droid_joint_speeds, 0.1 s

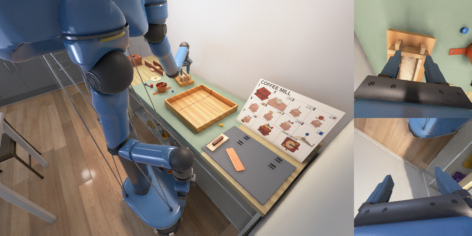R joints 20 -23 136 0 -114 -20, 269 -283 101, 0 0 -100, 0 100 0, 94. L joints 82 29 78 0 -106 38, 156 735 113, 0 1 -100, -87 -50 0, 54. Torso joints 736. Base. Camera 313 -565 753, -14 73 -67, 99 15 -4

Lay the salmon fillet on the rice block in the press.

[0.00, 0.00, 0.00, 0.00, 0.00, 0.00, 0.00, -0.29, -0.53, 0.83, -0.01, -0.33, 0.24, 0.43, 0.000, 0.000, 0.000, 0.00]
